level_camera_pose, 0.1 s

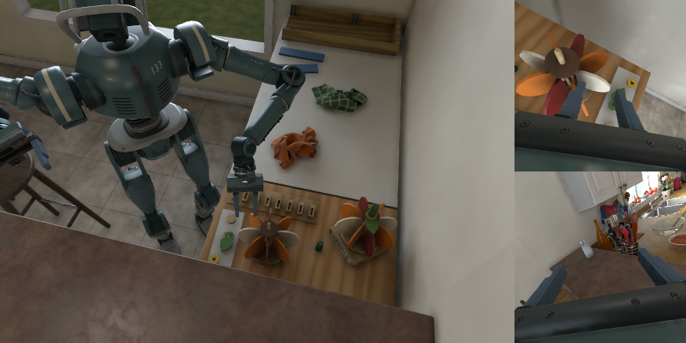R -487 601 409, 58 9 -81, -81 15 -56, 110. L -39 999 554, 2 75 -66, -100 0 -4, 45. Base. Camera 1967, 0 81 58, 100 0 0
R378650352558509419419515444110 L490750389502575434400500496045 B500500500

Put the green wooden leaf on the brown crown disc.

L480757393500579439400500501045
